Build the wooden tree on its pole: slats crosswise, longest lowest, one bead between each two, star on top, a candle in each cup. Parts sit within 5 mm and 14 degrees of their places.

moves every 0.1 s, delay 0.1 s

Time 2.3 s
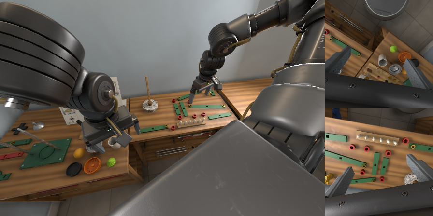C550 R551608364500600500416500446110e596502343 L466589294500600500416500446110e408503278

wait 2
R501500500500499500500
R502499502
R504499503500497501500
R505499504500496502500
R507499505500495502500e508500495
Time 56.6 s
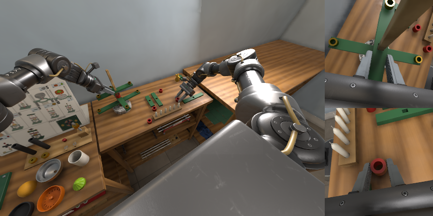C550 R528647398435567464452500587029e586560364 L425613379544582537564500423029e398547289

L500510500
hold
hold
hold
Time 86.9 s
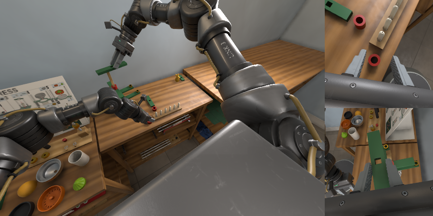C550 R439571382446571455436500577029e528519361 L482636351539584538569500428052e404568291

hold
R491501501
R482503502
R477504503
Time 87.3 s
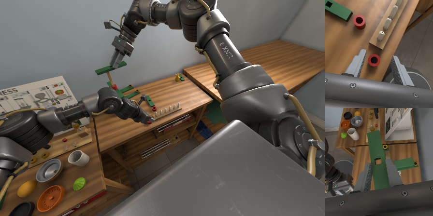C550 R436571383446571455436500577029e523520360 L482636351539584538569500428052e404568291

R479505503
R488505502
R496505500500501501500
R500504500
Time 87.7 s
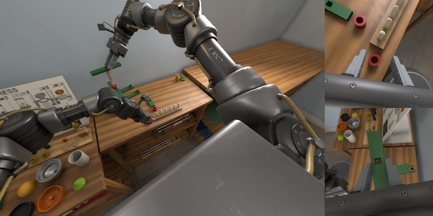C550 R431573383445571455437500577029e517523359 L482636351539584538569500428052e404568291

R501504500
hold
hold
hold
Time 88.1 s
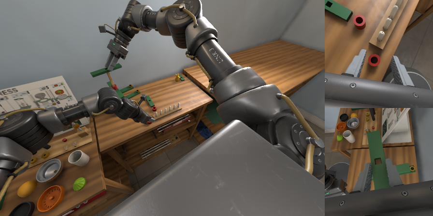C550 R431574384445571455437500577029e518524360 L482636351539584538569500428052e404568291

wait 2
R500510500 L497507501
R500521500 L494515502
R500534500 L495523501
R500540500 L498524500
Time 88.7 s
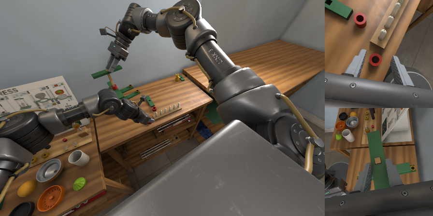C550 R431580384445571455437500577029e518527361 L481640352539584538569500428052e404571290

R500541500 L500521499
R500536500 L500513500500500500466
R500526500 L500507500
R500517500
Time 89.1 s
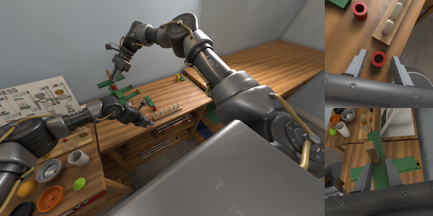C550 R431595383445571455437500577029e518535363 L481647351539584538569500428052e404576289

R500508500
hold
hold
hold
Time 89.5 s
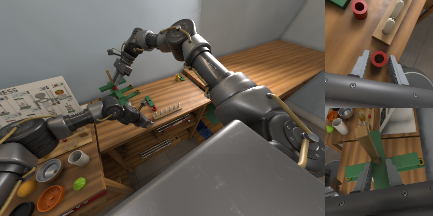C550 R431598384445571455437500577029e518537363 L481647351539584538569500428029e404576290

hold
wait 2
R500499500500499500514
R502498501 L500497500
R509491505501501500500 L499487501
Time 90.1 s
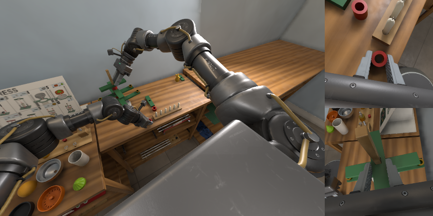C550 R431598384446571455436500577029e518537363 L480647351539584538569500428029e404575289

R520484511501506499500 L497475503
R536482514501517498500 L489462509
R550486513501528498500 L481454515
R561493513501535498500 L475449520
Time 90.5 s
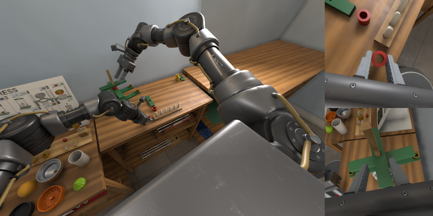C550 R444592389439573468454500589043e538530367 L476634355539584538569500428029e402566290

R565501513501538497500 L474448522
R564512513501538496500 L472447523
R558518512501535496500e564505492 L471448522
R546520509500527497500e544505492 L471448522
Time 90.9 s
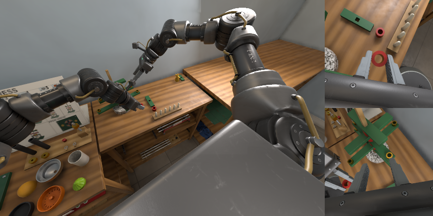C550 R466594393434575499498500600043e571531366 L467615363539584538569500428029e399551290

R532515506500519498500 L471448523
R517510503500510499500 L470448524
R506504501500504499500 L469450525
R500501500 L468453526
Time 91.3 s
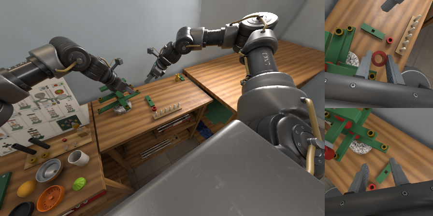C550 R477599395437576514521499598043e578532365 L455595372540584537569500428029e402536290

L467456527
L469463526
L471470525500499500500e549481511
L473474523
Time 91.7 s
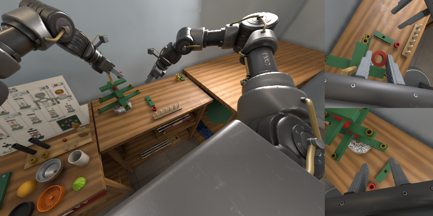C550 R477600395437577514521499598043e578532365 L441577383540584537569499428029e418526293

L477477519
L485485512
L491494505501500500500
hold
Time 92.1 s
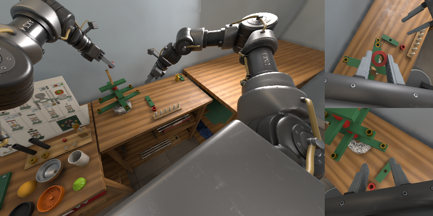C550 R477600395437577514521499598043e578532365 L435571388539584538569500428029e427527296

hold
hold
hold
hold
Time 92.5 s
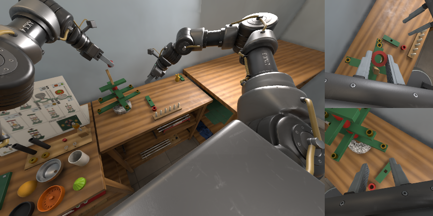C550 R477600395437577514521499598043e578532365 L435571388539584538569500428029e427527296

L494503494e485492494
L489505487e471485488
L487504485e466486487
L490503486e473490489
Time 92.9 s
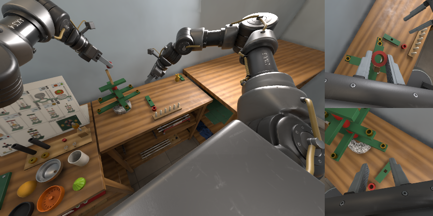C550 R477600395437577514521500598043e578532365 L432572386539584538570500428029e418523292

L495504491e484497494
L499504497e493499497
L500505500
L500504500
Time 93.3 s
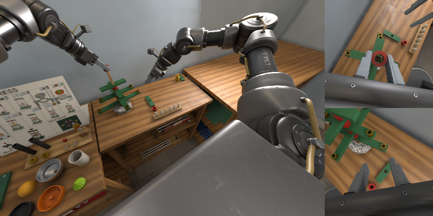C550 R477600395437577514521499598043e578532365 L430574383539584538569500428029e414522291

hold
hold
hold
L501500500
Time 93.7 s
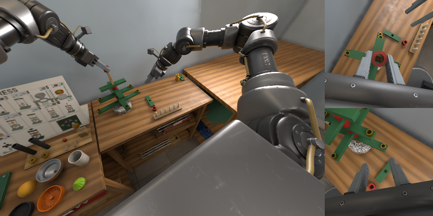C550 R477600395437577514521499598043e578532365 L430575383539584538569500428029e413523291

hold
L500508500
L500521499
L500535500
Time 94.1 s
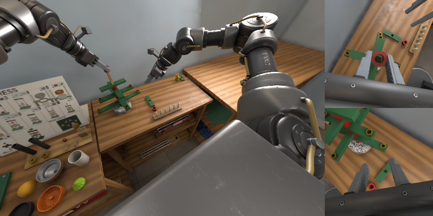C550 R477600395437577514521499598043e578532365 L430577383539584538569500428029e411524291

L499544500
L500541500
L500530500
L500517499
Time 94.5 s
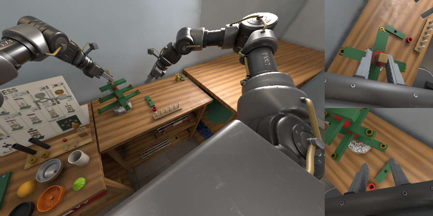C550 R477600395437577514521499598043e578532365 L430592383540584538569500428029e407533291

hold
hold
hold
L500501500499500500500
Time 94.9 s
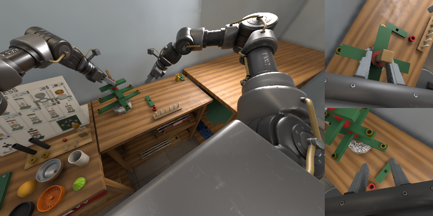C550 R477600395437577514521499598043e578532365 L430595383539584538569500428029e406534291

hold
hold
L500501500500500500514
R499502500499501500509 L499499499
